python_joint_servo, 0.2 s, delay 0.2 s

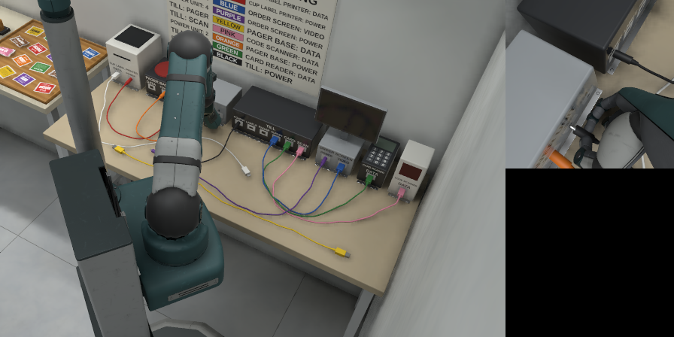R joints -62 54 96 5 124, 336 570 875, -14 80 -58, 51 -44 -74, 0, tips 19 35 107, 22 56 108, 6 45 62. Torso joints 711. Base. Camera -119 -630 2039, 33 59 -74, 90 -42 6
arm.servo_j([-1.090, 0.944, 1.676, 0.085, 2.169])
arm.gripper.move(0.000)
arm.move_thumb(0.019, 0.035, 0.107)
arm.move_index(0.022, 0.056, 0.108)
arm.move_middle(0.006, 0.045, 0.062)
torso.move(0.711)
base.move(0.000, 0.000, 0.000)

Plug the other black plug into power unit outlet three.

arm.servo_j([-1.086, 0.954, 1.655, 0.097, 2.166])
arm.move_thumb(0.021, 0.047, 0.101)
arm.move_index(0.022, 0.043, 0.099)
arm.move_middle(0.006, 0.045, 0.063)
